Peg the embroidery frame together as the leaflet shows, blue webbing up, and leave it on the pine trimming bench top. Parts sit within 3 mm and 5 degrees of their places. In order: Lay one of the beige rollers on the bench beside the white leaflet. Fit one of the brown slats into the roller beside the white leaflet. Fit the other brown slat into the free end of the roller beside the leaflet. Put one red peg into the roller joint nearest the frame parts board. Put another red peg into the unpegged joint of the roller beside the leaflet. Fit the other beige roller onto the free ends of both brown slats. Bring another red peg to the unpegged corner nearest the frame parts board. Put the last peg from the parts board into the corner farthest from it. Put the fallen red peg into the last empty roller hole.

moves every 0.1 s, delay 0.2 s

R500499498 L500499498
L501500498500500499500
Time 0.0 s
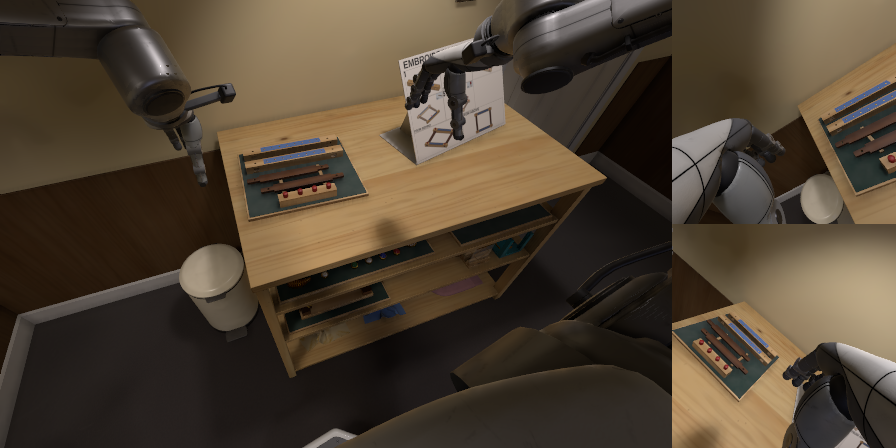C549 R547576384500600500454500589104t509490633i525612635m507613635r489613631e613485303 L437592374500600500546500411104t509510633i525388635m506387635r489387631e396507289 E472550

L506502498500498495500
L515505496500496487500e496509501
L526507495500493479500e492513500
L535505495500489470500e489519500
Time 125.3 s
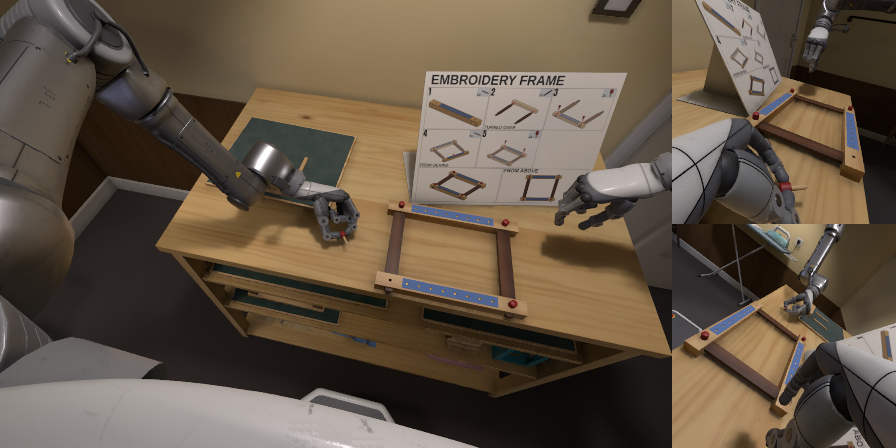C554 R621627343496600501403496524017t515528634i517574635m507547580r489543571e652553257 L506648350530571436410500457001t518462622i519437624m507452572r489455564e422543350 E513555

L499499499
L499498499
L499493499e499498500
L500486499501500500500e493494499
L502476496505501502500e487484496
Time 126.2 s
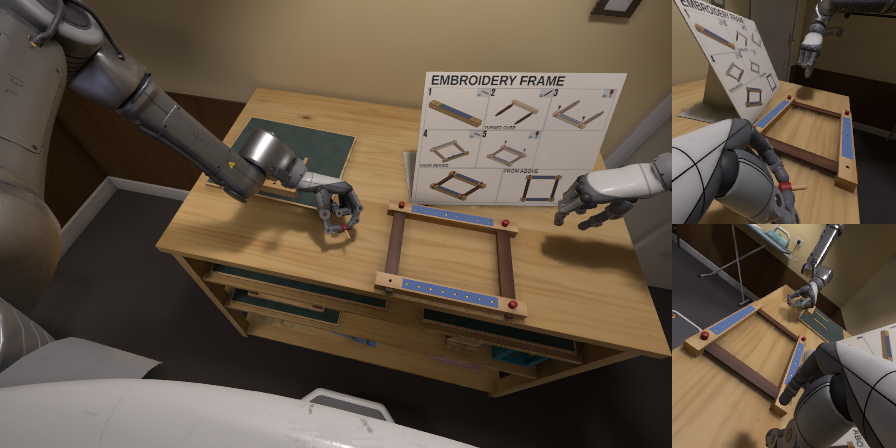C554 R621627343496600501403496524017t515528634i517574635m507547580r489543571e652553257 L507637348527578443409501458001t518462622i519437624m507452573r489455564e413535347 E513555

L510489486517502506500
L509492486517502506500t500495499i500505498m500500499r500500499
L509494487517501505500
L509496486517501505500t500497499i500503499r500500499
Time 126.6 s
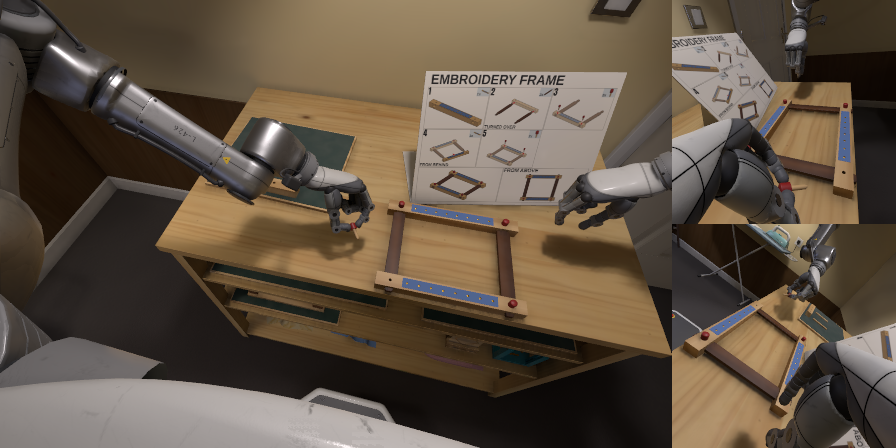C554 R622627343496600501403496524017t515528634i517574635m507547580r489543571e652553257 L512631343518592465408503461001t518462622i519437624m507452573r489455565e405540343 E513555

L509497486517501505500m500500501r500500501
L510498487517501506500t500496498i501504498
L510498486517501506500i501505498
L510499486517501506500t500495498m500500499r500500499
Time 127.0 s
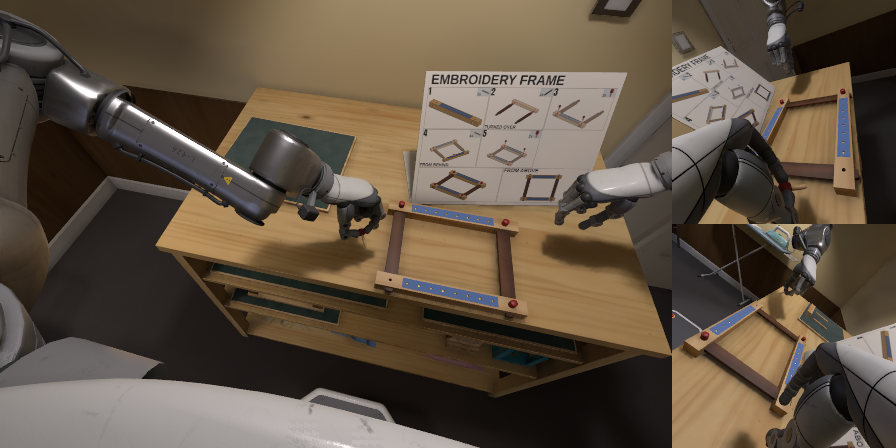C554 R622627343496600501403496524017t515528634i517574635m507547580r489543571e652553257 L516630339510599489407506463001t518462622i519437624m507453572r489455564e406549344 E513555

L509500486517501506500t500495498i501506497r500500498
L509500486517501506500t500495499m500500498r500499498
L509500486517502506500t500495499
L509501487517502506500t500495499r500499499
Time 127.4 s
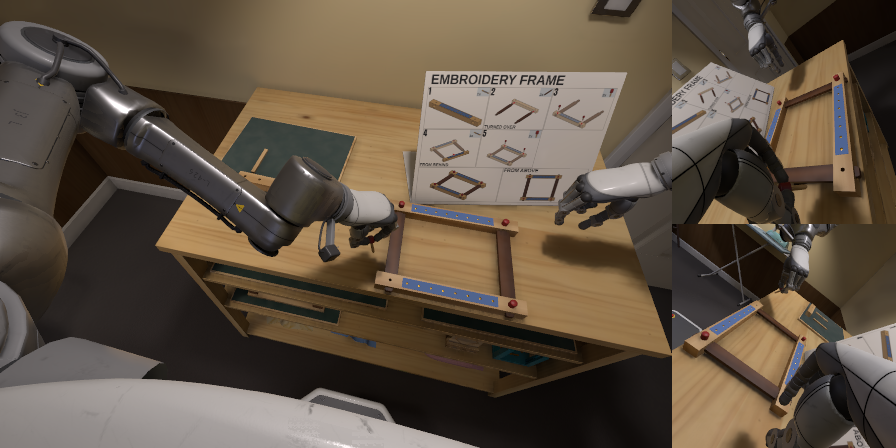C554 R621627343496600501403496524017t515528634i517574635m507547580r489543571e652553257 L520629334501599515406506466000t518461622i519437624m507453572r489455563e418555348 E513555

L509501487517501506500
L509502486517501506500
L509504486517501506500
L509506487517501506500
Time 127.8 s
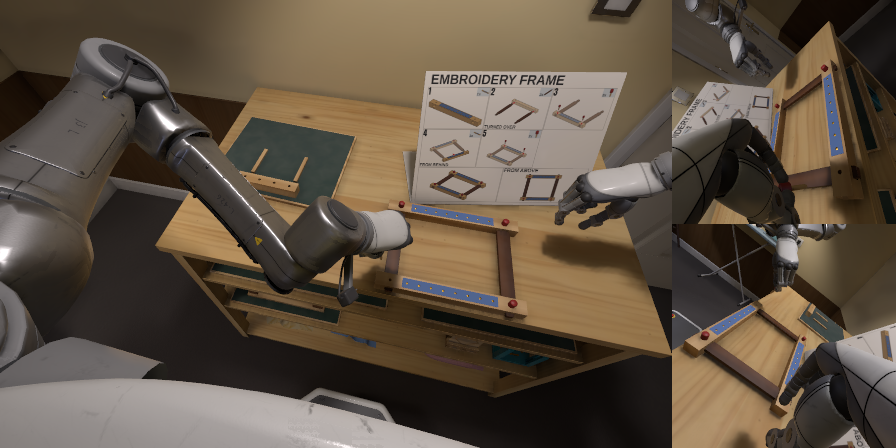C554 R621627343496600501403496524017t515528634i517574635m507547580r489543571e652553257 L524630329494591540405507470001t518462622i519437624m507453570r489454562e435562350 E513555

L509509487517501506500e548516496
L508515488516501506500
L506519490513501505500
L503519493508500503500t500495498i500504498m500499499
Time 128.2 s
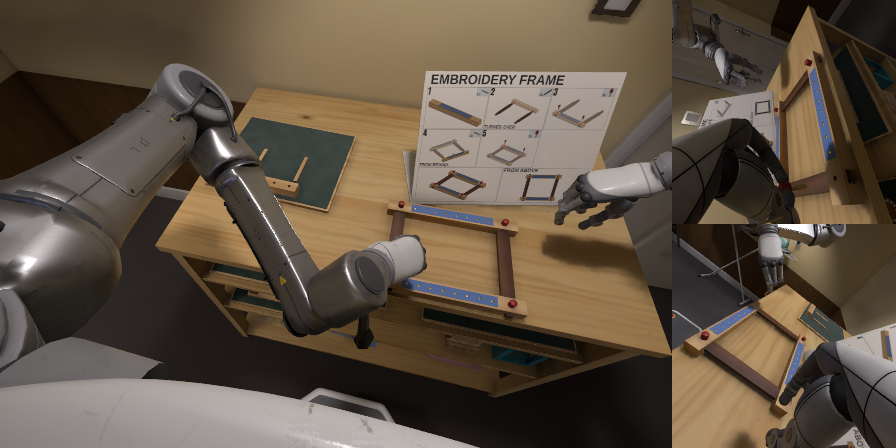C554 R621628343496600501403496524017t515528634i517574635m507547580r489543571e652553257 L528633325488578562404506473001t518462622i519437624m507453570r489454562e455571348 E513555

L500514497t500495499i500504499m500499500r500501500
L499508499t500496499i501503499m500500501r500501501
Lt500496499m500501502r500501502
Lt500497498m500501502
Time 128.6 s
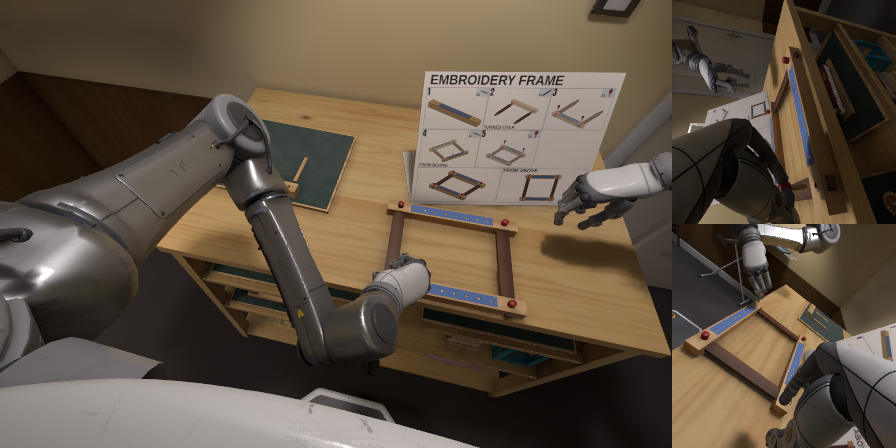C554 R621628344496600501403496524017t515528634i517574635m507547580r489543571e651553257 L529640323485570569404505474001t518461622i519437624m507452570r489454562e460577346 E513555

Lt500497498m500500502r500500502
hold
L499501499
L499502499500500501500
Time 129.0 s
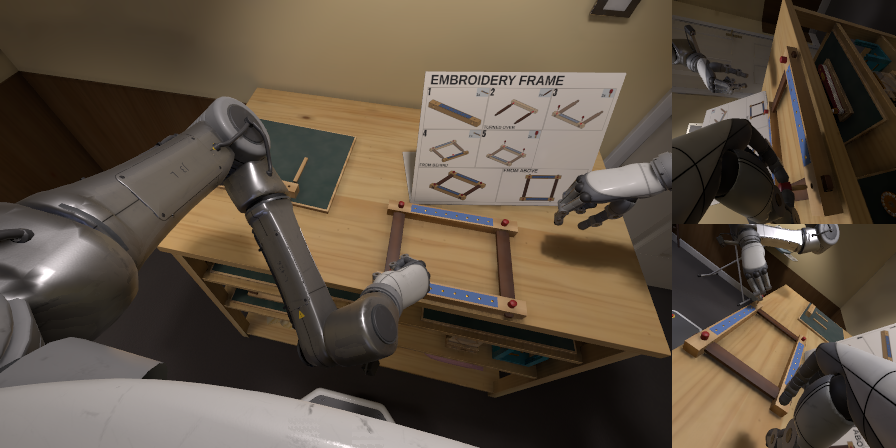C554 R621628344496600501403496524017t515528634i517574635m507547580r489543571e651553257 L530640323485571569404505474001t518462622i519437624m507453573r489455565e460577346 E513555

L499503499
L499503499
L499504499
L499505499e502499500
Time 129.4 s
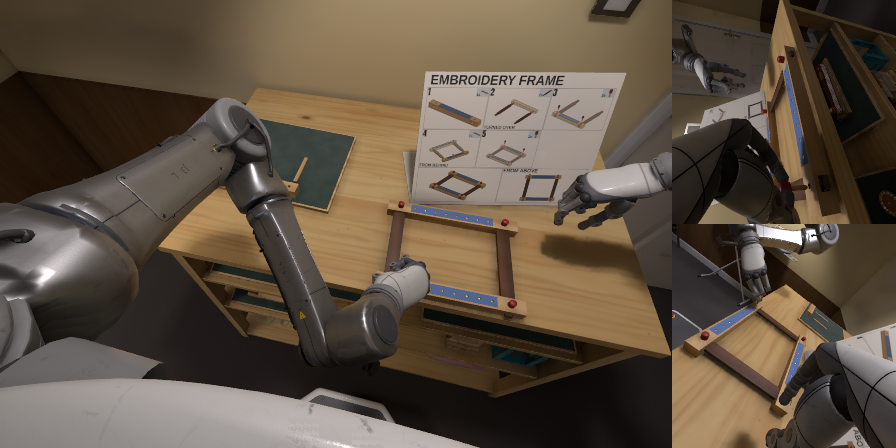C554 R621628344496600501403496524017t515528634i517574635m507547580r489543571e652553257 L530642323484570569403504474001t518462622i519437624m507452573r489455565e460578345 E513555

L499506499
L499507499
L498506499
L498504499
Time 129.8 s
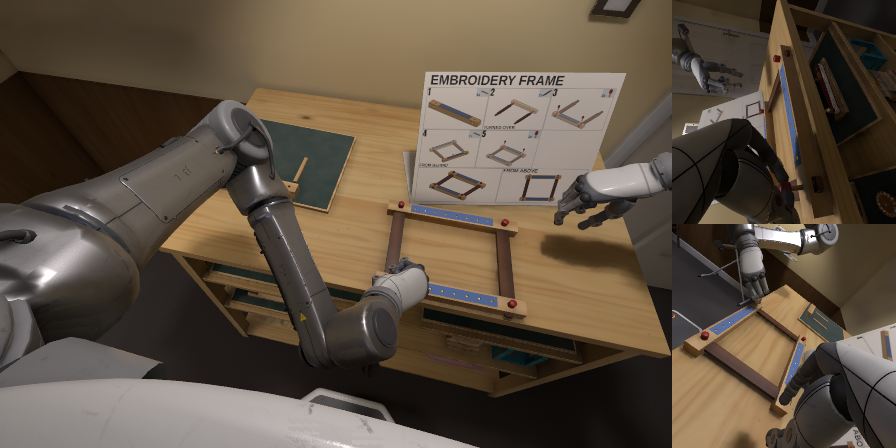C554 R621628344496600501403496524017t515528634i517574635m507547580r489543571e651553257 L530644323484570569403504474001t518462622i519437624m507452573r489455565e461579345 E513555

hold
hold
hold
hold
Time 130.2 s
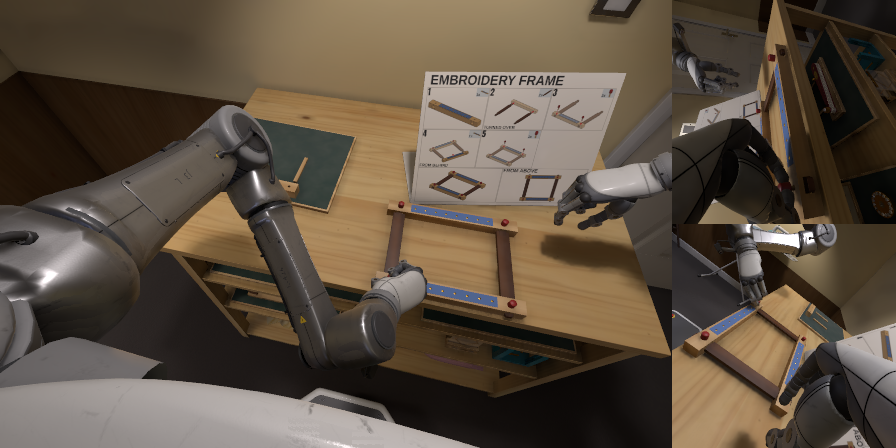C554 R621628344496600501403496524017t515528634i517574635m507547580r489543571e651553257 L529646323484570569403504474001t518461622i519437624m507452573r489455565e460580344 E513555

hold
hold
hold
Lt500498500i500502499
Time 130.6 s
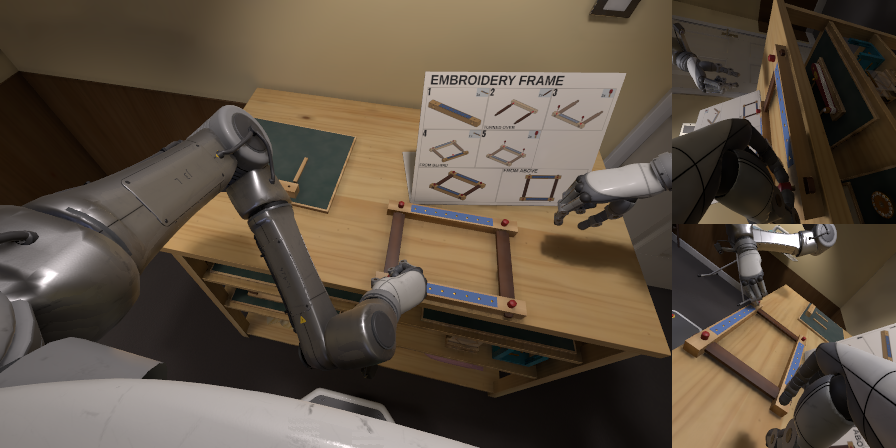C554 R621628344496600501403496524017t515528634i517574635m507547580r489543571e652553257 L529646323484570569403504474001t518461622i519437624m507452573r489455565e460580345 E513555

Lt500500501i500501500
Lt500501500i500499500
hold
Lt500501499i500499499
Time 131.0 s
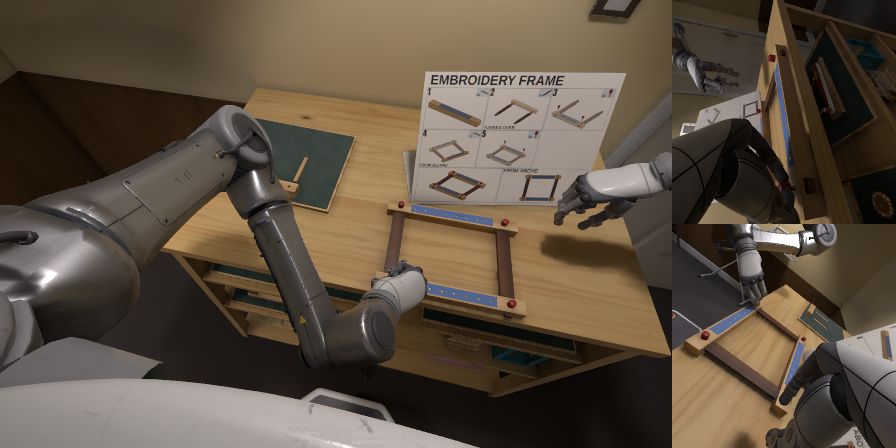C554 R621628344496600501403496524017t515528634i517574635m507547580r489543571e652553257 L529646323484570569403504474002t518462622i519436625m507452573r489455565e460580345 E513555

Lt500502500i500498500
Lt499505500i499495500
Lt499508500i499492500m500500503r500501503
Lt499507500m500501505r500501505
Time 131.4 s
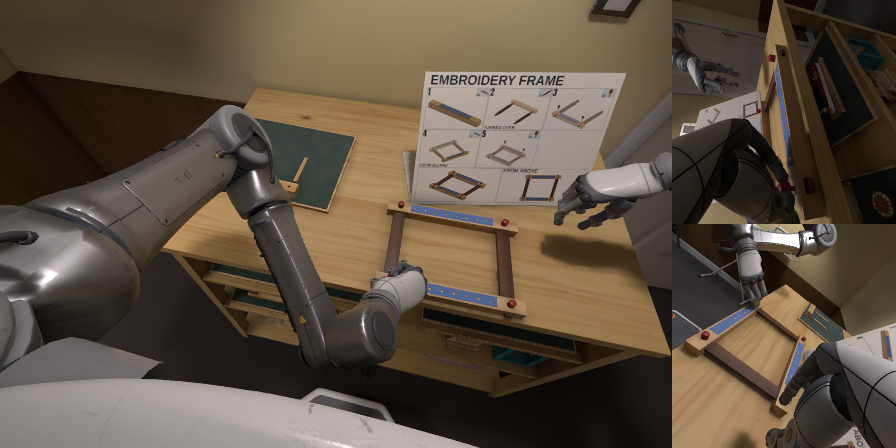C554 R621628344496600501403496524017t515528634i517574635m507547580r489543571e652553257 L529646323484570569403504474004t517464622i519434624m507452573r489455565e460580345 E513555

Lm500501506r500501505
Lm500500504
hold
L499496499
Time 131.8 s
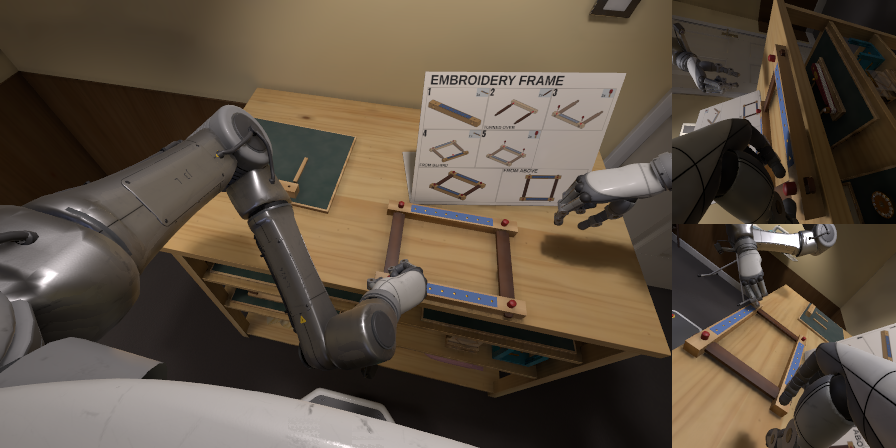C554 R621628344496600501403496524017t515528634i517574635m507547580r489543571e652553257 L529646323484570569403504474015t516471622i518427624m507453579r489456570e460580345 E513555

L499490499m500500501r500500501
L497480500
L495469502499500500500e494479509
L486467508494500499500e477469513
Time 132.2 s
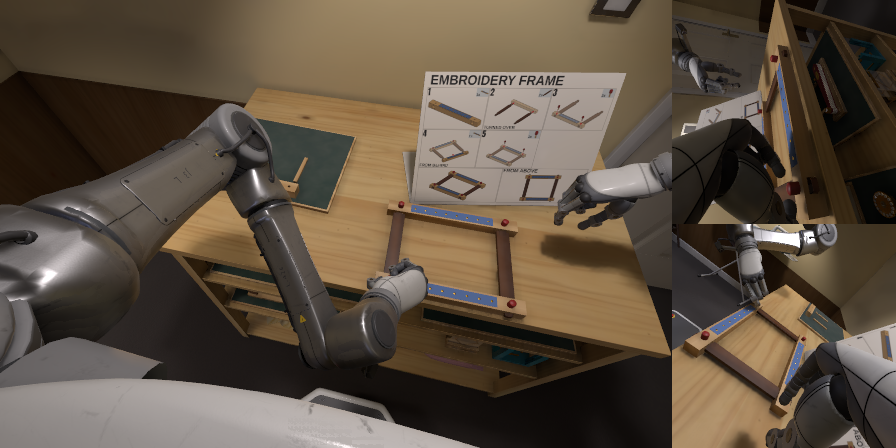C554 R621628344496600501403496524017t515528634i517574635m507547580r489543571e651553257 L529643323484570569403504474016t516471622i518427624m507453580r489456571e460578345 E513555

L473473516488500497500e449462515
L464480522485500496500e428459511
L460484524483500496500e418457502
L460486525482501496500e418453492
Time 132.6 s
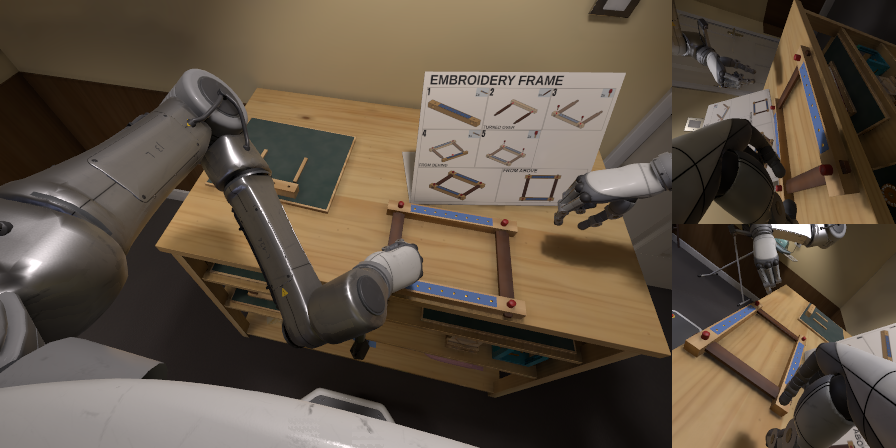C554 R621628344496600501403496524017t515528634i517574635m507547580r489543571e651553257 L523632327486577562403503474016t516471622i518427624m507453580r489456571e448567350 E513555

L460487524482501497500
L462487523483500497500
L465489522484500496500
L471491518487500497500
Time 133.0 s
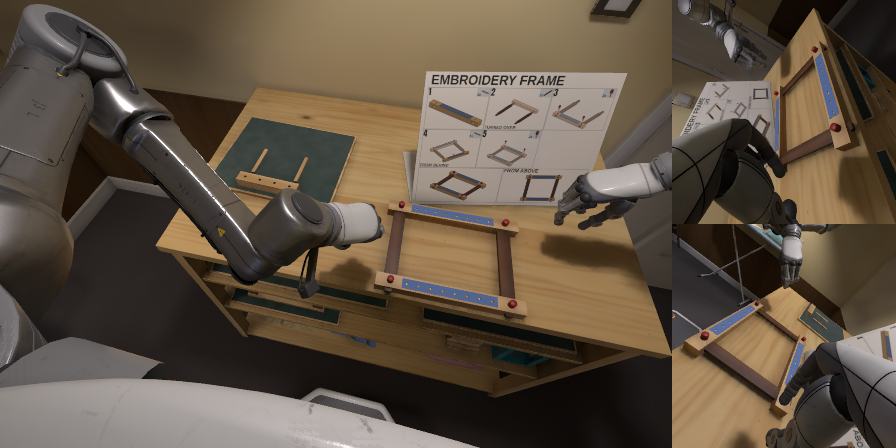C554 R622627343496600501403496524017t515528634i517574635m507547580r489543571e652553257 L505625338491592537403501474016t516472622i518427624m507453580r489456571e407543345 E513555

L480493512491500498500
L489496506
hold
L499500500499499500500
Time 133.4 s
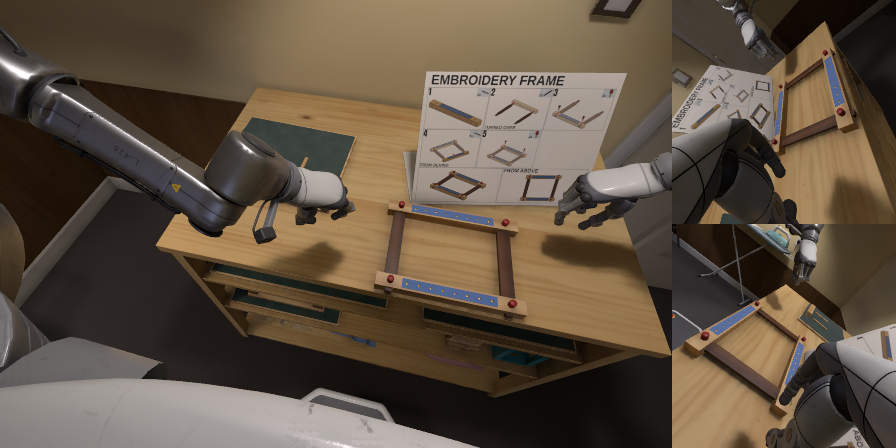C554 R622627344496600501403496524017t515528634i517574635m507547580r489543571e652553257 L495622344495598521403500475016t516472622i518427624m507453580r489456571e394534337 E513555

hold
L499500499500500500500
hold
hold
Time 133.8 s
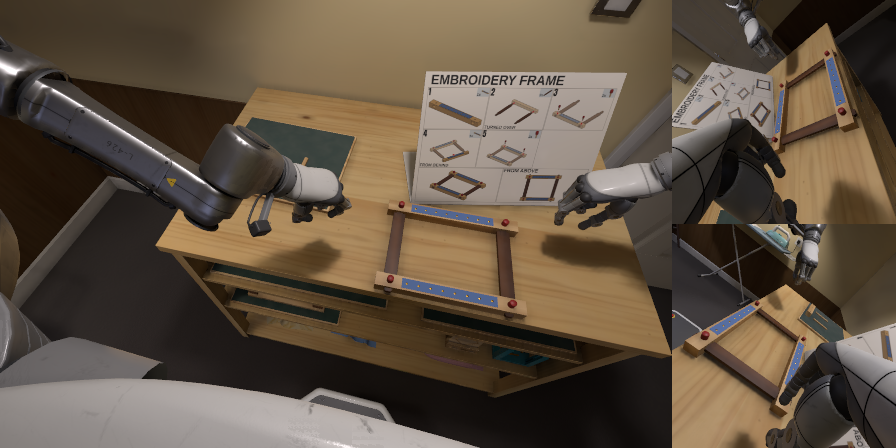C554 R622628343496600501403496524017t515528634i517574635m507547580r489543571e652553257 L494622344494598520403500474016t516472622i518427624m507453580r489456571e394534337 E513555

hold
hold
hold
hold
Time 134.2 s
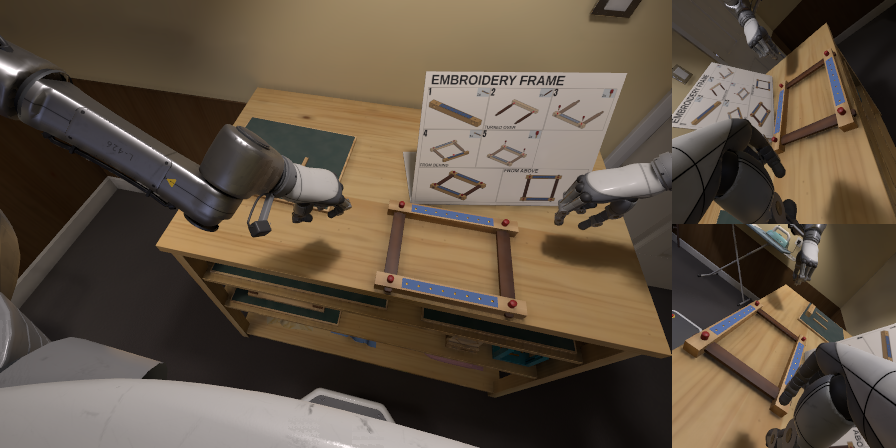C554 R622628343496600501403496524017t515528634i517574635m507547580r489543571e652553257 L494622344494598520403500474016t516472622i518427624m507453580r489456571e394534337 E513555

hold
hold
hold
hold
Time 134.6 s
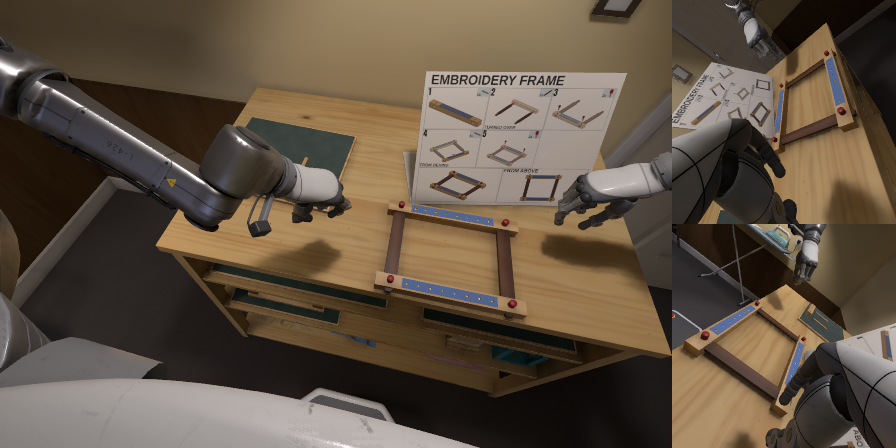C554 R622628343496600501403496524017t515528634i517574635m507547580r489543571e652553257 L494622344494598520403500474016t516472622i518427624m507453580r489456571e394534337 E513555

done
